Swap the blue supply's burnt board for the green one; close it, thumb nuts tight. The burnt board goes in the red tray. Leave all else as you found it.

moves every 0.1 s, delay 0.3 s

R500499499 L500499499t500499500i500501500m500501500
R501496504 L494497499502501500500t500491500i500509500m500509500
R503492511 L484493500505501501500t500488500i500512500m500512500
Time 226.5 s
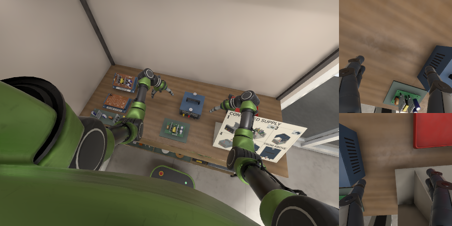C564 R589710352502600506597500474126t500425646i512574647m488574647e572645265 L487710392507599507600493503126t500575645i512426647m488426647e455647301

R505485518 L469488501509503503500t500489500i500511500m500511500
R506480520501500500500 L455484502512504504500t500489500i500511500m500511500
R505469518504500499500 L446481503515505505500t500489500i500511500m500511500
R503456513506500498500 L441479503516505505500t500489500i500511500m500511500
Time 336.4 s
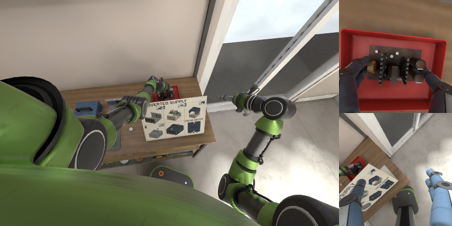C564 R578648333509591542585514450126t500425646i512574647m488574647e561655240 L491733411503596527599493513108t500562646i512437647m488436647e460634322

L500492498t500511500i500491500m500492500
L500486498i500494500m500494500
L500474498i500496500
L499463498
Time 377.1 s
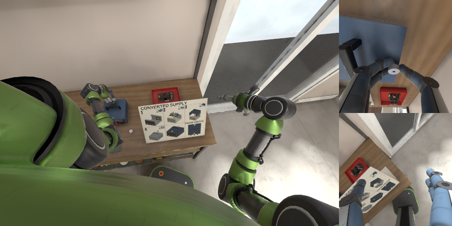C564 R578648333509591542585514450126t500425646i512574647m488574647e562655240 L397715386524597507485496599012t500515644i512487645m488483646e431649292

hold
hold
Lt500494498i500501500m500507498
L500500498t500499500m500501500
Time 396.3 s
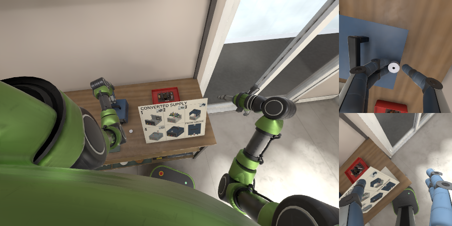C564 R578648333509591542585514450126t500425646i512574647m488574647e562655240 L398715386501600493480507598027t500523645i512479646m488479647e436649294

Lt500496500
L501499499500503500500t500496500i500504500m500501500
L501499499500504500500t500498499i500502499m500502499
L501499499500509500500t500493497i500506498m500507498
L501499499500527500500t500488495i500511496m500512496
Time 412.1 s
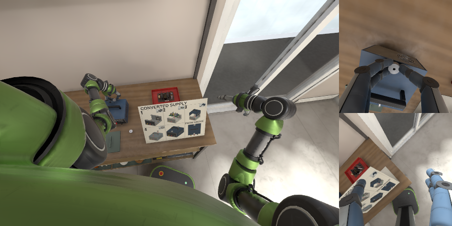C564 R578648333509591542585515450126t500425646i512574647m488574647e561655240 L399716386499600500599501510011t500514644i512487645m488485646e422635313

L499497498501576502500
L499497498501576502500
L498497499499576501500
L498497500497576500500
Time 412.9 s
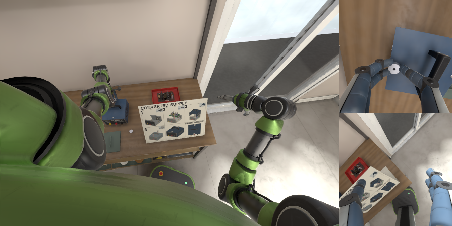C564 R578648333509591542585514450126t500425646i512574647m488574647e562655240 L398716385501600502497502400011t500514644i512487645m488485646e427625327

L500497501500547502500
L500497501501546501500
L500497501501546501500
L500497501500546501500
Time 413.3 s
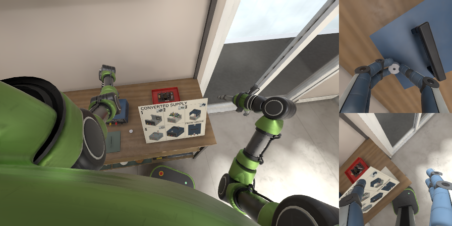C564 R578647333509591542585514450126t500425646i512574647m488574647e562655240 L398716385501600500439500420011t500515644i512487645m488485646e433634320

L501497501500546501500
L501497501501546501500
L501497501501546501500
L501497500501546501500
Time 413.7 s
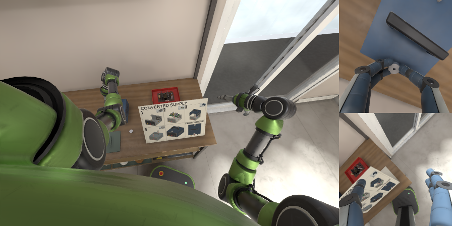C564 R578648333509591541585514450126t500425646i512574647m488574647e562655240 L398716386501600499408501460011t500514644i512487645m488485646e437641310

L500497500501538501500
L500497500501525501500
hold
hold
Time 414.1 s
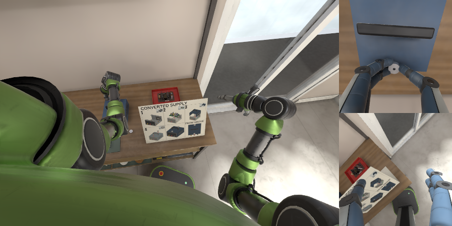C564 R578648333509591541585514450126t500425646i512574647m488574647e562655240 L398716386501600499400501510011t500514644i512487645m488485646e439646301

Lt500467479m500531483
hold
L500497499501502501500
L500497499500508501500
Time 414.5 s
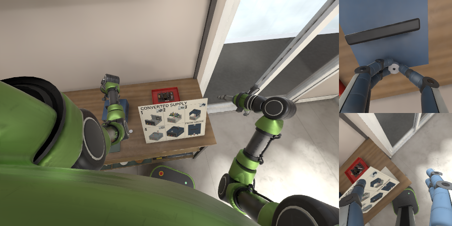C564 R578648333509591542585514450126t500425646i512574647m488574647e562655240 L398716386500600499403501525011t500514644i512487645m488485646e439647300

L500497499500514501500
L500497499500519500500
L500497499501521500500
L500497499501516500500
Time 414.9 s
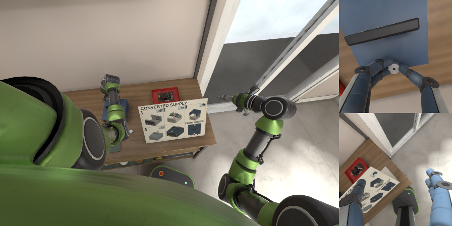C564 R578648333509591541585514450126t500425646i512574647m488574647e562655240 L398716386500600500404500527011t500514644i512487645m488485646e439648299

hold
hold
L500497499500502501500
hold
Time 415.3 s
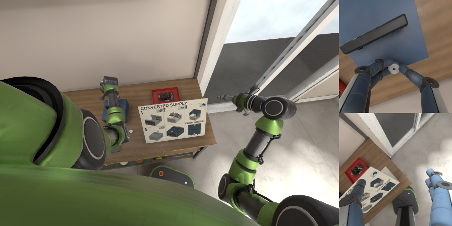C564 R578648333509591541585514450126t500425646i512574647m488574647e562655240 L398716386501600500411500546011t500514644i512487645m488485646e440649296

hold
Lt500482492i500514494m500517493
L500496499t500499500i500501500m500501500
L500495498t500501500i500499500m500499500
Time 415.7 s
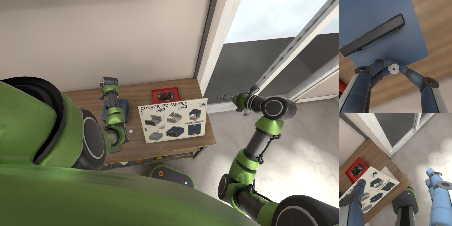C564 R578648333509591541585514450126t500425646i512574647m488574647e562655240 L398716386500600500412500548011t500514644i512487645m488485646e440649296

L501495498t500503500i500498500m500498500
L501496498t500503499i500498499m500497499
L501496498t500509500i500492499m500493499
L501493498t500518501i500480499m500483499
L500490498500497500500t500517501i500481500m500482500
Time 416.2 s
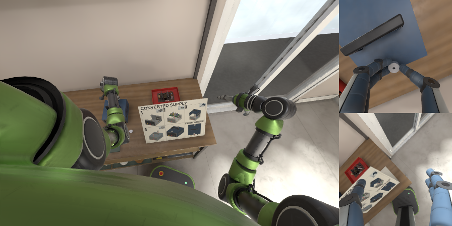C564 R578648333509591542585514450126t500425646i512574647m488574647e562655240 L398715386500600500412500548017t500517644i512484647m488482647e440649296

L500489499500478499500t500512501i500487501m500488501
L500491500500457499500
L499494501500441500500m500499500
L499496502500433501500t500501500
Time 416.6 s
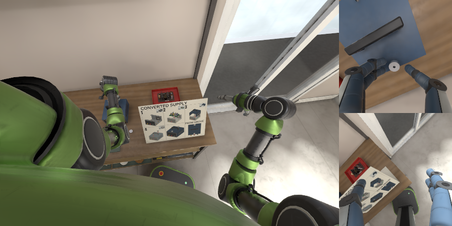C564 R578648333509591542585514450126t500425646i512574647m488574647e562655240 L398713386500600500412500548046t500532645i512469646m488468646e440649296

L499497502499431501500t500501500
L499497500499430501500
L499497498499430501500
L500497497499430500500
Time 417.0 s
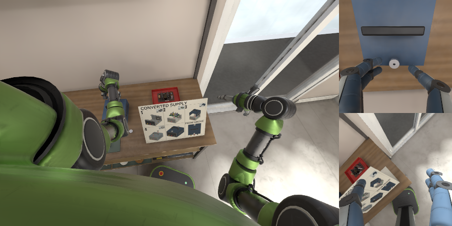C564 R578648333509591542585514450126t500425646i512574647m488574647e562655240 L398711387501600501401501484056t500537645i512463647m488464646e438643308

L500497497499430500500
L501497497499431500500
L501497497499431500500
L501497497499430499500
